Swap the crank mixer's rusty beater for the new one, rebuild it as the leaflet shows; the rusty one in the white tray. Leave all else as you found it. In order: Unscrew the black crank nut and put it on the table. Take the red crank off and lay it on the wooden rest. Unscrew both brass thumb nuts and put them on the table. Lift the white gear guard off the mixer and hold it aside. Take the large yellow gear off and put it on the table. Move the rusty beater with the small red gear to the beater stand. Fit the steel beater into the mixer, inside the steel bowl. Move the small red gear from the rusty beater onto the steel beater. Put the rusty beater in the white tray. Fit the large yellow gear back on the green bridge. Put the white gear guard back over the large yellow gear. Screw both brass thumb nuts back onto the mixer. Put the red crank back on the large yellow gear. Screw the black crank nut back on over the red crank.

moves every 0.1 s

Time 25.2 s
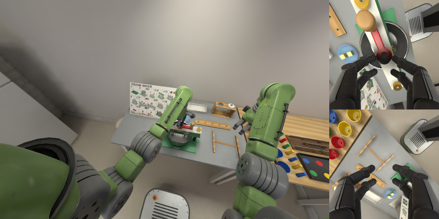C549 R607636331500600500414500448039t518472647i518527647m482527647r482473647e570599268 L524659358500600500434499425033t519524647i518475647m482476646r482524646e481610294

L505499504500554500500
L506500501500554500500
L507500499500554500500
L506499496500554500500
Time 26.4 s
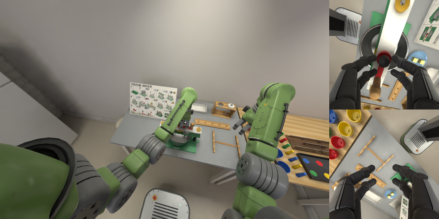C549 R607636331499600500414500448039t518472647i518527647m482527647r482473647e570599268 L530659355500600500505500600033t519524647i518475647m482476646r482524646e485619296

L498499495500554500500e498500497
L497499495500553499500e497500498
L496499495500554499500e498500497
L496500494500554500500e498503498
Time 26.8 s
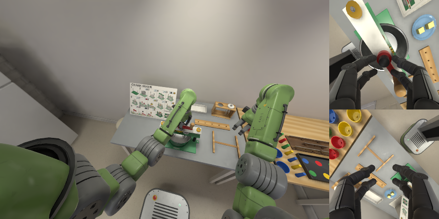C549 R607637331499600500414500448039t518472647i518527647m482527647r482473647e570600268 L529660353500600500577500564033t519524647i518475647m482476646r482524646e484620294

L496500493501554500500e498506497
L495501493500554500500e498508496
L494500494500550500500
L495500495500531500500
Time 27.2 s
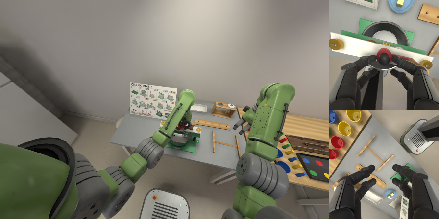C549 R607636331499600500414500448039t518472647i518527647m482527647r482473647e570599268 L527660350500600500600500494033t519524647i518475647m482476646r482524646e483622292

L497499498500511500500
hold
hold
L499500499500497500500t500496500i500503500m500502501r500498501
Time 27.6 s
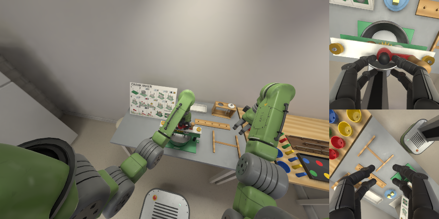C549 R607636331499600500414500448039t518472647i518527647m482527647r482473647e570599268 L527660350500600500600500490033t519524647i518475647m482476646r482524646e483623292

L499500499500496500500t500491500i500509500m500507501r500492501
L499499498500496500500t500496499i500503499m500502500r500497500
L500499499500496500500t500494498i500509497m500509497r500491497
L500499499500496500500t500489495i500515494m500515494r500486494
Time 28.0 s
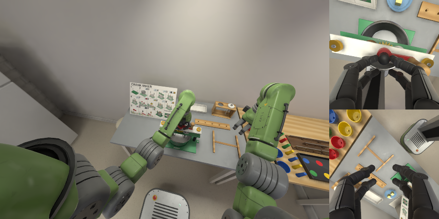C549 R607636331499600500414500448039t518472647i518527647m482527647r482473647e570599268 L527660350500600500600500497022t519518646i518481646m482483645r482517645e483622292

L499499499500496499500t500484494i500523491m500522491r500479491
L499498499500496499500t500485494m500516493
L500498499500493500500t500484494i500523491m500510496r500489496
L503498500501475500500
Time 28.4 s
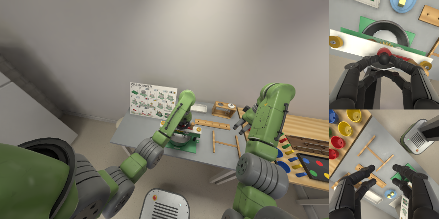C549 R607636331500600500414500448039t518472647i518527647m482527647r482473647e570599268 L528660350500600500600500509019t518517646i518482646m482494642r482506642e483622292

L505498501501456500500
L506498502500448500500
L506498504500447500500
L504499505500446500500e504491504
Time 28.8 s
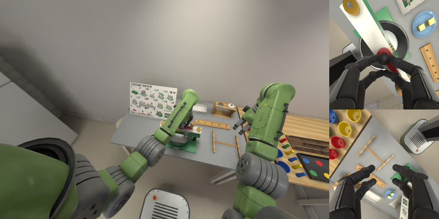C549 R607636331499600500414500448039t518472647i518527647m482527647r482473647e570599268 L531660352500600500564500577019t518517646i518482646m482494642r482505642e484617293

L503499506500446500500e504492506
L502498507501446500500
L500499507501446500500
L498499507500446500500
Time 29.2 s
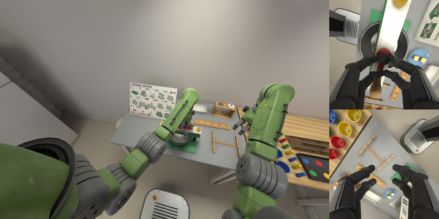C549 R607636331500600500414500448039t518472647i518527647m482527647r482473647e570599268 L532661355499600500498500600019t519517646i518482646m482494642r482505642e486614295

L497498506500447500500
L495498506501447500500
L494499505501446500500
L493499504500446499500
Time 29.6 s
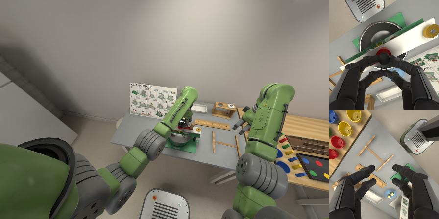C549 R607636331500600500414500448039t518472647i518527647m482527647r482473647e570599268 L530660358499600500419499559019t519517646i518482646m482494642r482505642e485609296

L492498503500446499500
L491499501500446500500e496494501
L491499500500447500500e496495500
L491499498500447500500
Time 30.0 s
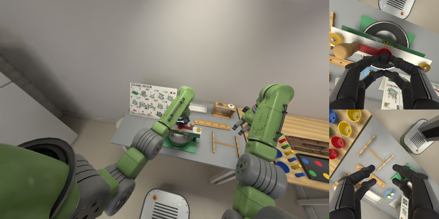C549 R607637331499600500414500448039t518472647i518527647m482527647r482473647e570600268 L527661359500600500402500481019t519517646i518482646m482494642r482505642e483607296

L491499496500446500500
L492499495500446500500e496498497
L493499494500446500500
L495498492500446500500e496499495
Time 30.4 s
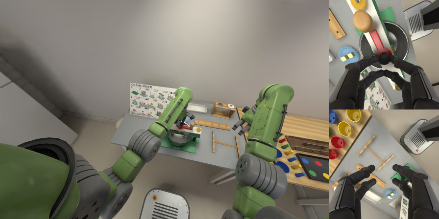C549 R607637331500600500414500448039t518472647i518527647m482527647r482473647e570600268 L524661357500600500447500415019t519517646i518482646m482494642r482505642e481605294

L496499492500446500500e497502495
Re501501501 L498499491500446500500e498500495
L499499491500446500500e498501495
Re501502502 L501499491500446499500e499499496
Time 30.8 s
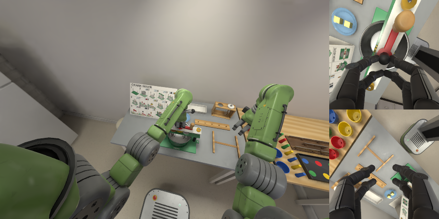C549 R607637331499600500414500448039t518472647i518527647m482527647r482473647e571600268 L523661354500600500526500403019t518517647i518483646m482494642r482505642e479605291

L502499492500446499500e500500496
L504499493500446500500e502502498
L504498494500450500500e503501499
L503499496500469500500
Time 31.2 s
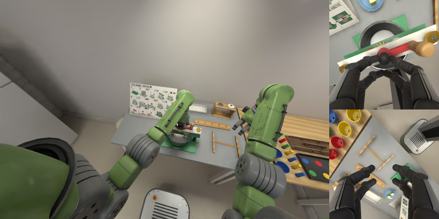C549 R607637331499600500414500448039t518472647i518527647m482527647r482473647e571600268 L525661351500600500585500447019t518517647i518483646m482494642r482505642e479605289

L500499498500489500500
hold
hold
L499499499500502500500t500492497i500512496m500505498r500496498
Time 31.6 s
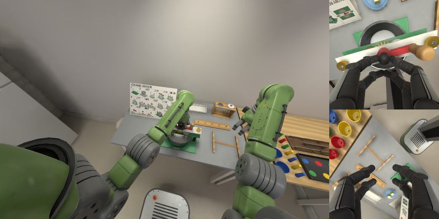C549 R607637331499600500414500448039t518472647i518527647m482527647r482473647e570600268 L525661351500600500587500450019t518517647i518483646m482494642r482505642e479605289

L498499499500503500500t499500500i500501500m500501500r500499500
L498499499500504500500t500501500i500499500m500499500r500501500
L498499499500504500500t500501500i500499500m500498500r500501500
L498498499500504500500t500502500i500498500m500498500r500502500
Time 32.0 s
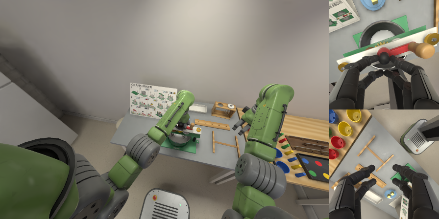C549 R607637331499600500414500448039t518472647i518527647m482527647r482473647e571600268 L525661351500600500584500445023t518519647i518480647m482492642r482507643e479605289

L498498500500508500500t500503500i500498500m500497500r500503500
L496499502500525500500t500506500i500494500m500490502r500511502
L494499504500544500500t500504500i500495500m500488503r500513503
L495499506500552499500i500497500m500488503r500512503
